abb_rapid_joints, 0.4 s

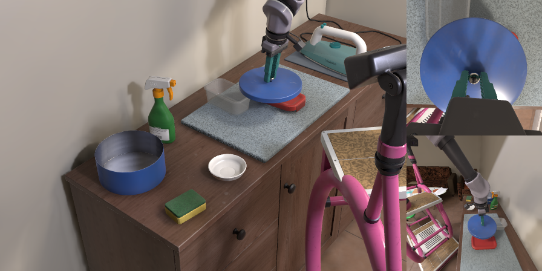R joints -24 43 16 105 -31 32 5, 708 257 147, 11 9 -99, 66 -75 1, 20. Camera -858 542 1079, 81 -3 -59, -7 -100 -4
MoveAbsJ [-23.6,42.9,16.1,104.6,-30.9,31.8,4.9], vmax, fine, tool0;
g_MoveTo 20.0;

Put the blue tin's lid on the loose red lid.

MoveAbsJ [-16.4,47.6,17.0,100.0,-31.2,32.2,-2.6], vmax, fine, tool0;
g_MoveTo 0.1;
